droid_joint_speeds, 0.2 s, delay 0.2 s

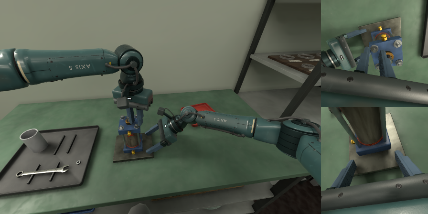R joints 66 35 -86 84 -63 43 -64, 493 -12 29, 0 79 -62, 100 -1 0, 85. L joints 104 16 -100 87 -76 86 -137, 469 27 178, 0 1 -100, 43 90 1, 21. Torso joints 410. Base. Camera 113 -11 501, 79 -10 -61, -13 -99 0

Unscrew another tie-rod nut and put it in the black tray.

[0.00, 0.00, 0.00, 0.00, 0.00, 0.00, 0.00, 0.23, -0.01, 0.00, -0.01, 0.00, -0.01, -0.01, 0.00, 0.81, 0.000, 0.000, 0.000, 0.00]
